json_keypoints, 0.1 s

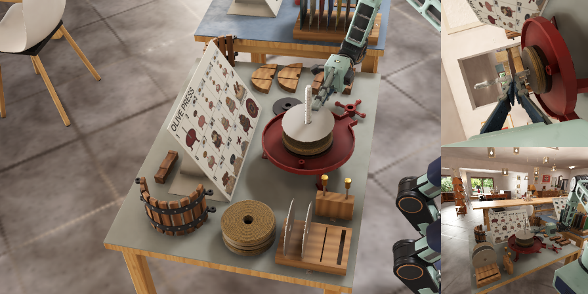R 468 -13 168, 27 96 -10, -2 -9 -100, 2. Base. Camera 307 1280 1274, 25 -68 -69, -96 -26 -9
{"arm": {"points": [435.9, -128.4, 179.9, 468.3, -12.3, 179.3, 467.8, -14.4, 157.3]}, "base": [0.0, 0.0, 0.000]}

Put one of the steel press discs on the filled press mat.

{"arm": {"points": [435.9, -128.5, 157.7, 468.3, -12.5, 155.5, 467.8, -14.5, 135.6]}, "base": [0.1, 0.0, 0.000]}
